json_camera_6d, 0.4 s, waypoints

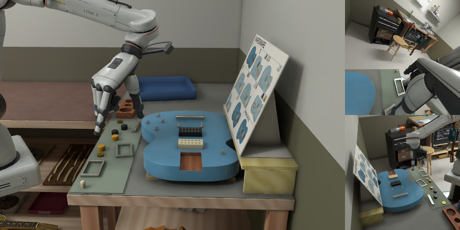R -154 18 1000, 2 93 36, -67 27 -69, 98, tips 21 -16 175, 21 145 177, 9 62 105, -14 57 94, -30 55 85. Base. Camera 512, 0 -94 -35
{"arm": {"position": [-0.154, 0.018, 1.000], "rotation": [0.743, 0.228, -0.630, -0.669, 0.274, -0.690], "gripper": 0.098, "thumb": [0.021, -0.016, 0.175], "index": [0.021, 0.145, 0.177], "middle": [0.009, 0.062, 0.105], "ring": [-0.014, 0.057, 0.094], "little": [-0.030, 0.055, 0.085]}, "base": [0.000, 0.000, 0.000]}

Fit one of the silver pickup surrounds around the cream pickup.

{"arm": {"position": [-0.206, 0.026, 0.977], "rotation": [0.355, 0.330, -0.874, -0.935, 0.126, -0.332], "gripper": 0.098, "thumb": [0.021, -0.015, 0.175], "index": [0.021, 0.148, 0.176], "middle": [0.009, 0.062, 0.105], "ring": [-0.014, 0.058, 0.093], "little": [-0.030, 0.055, 0.085]}, "base": [0.000, 0.000, 0.000]}
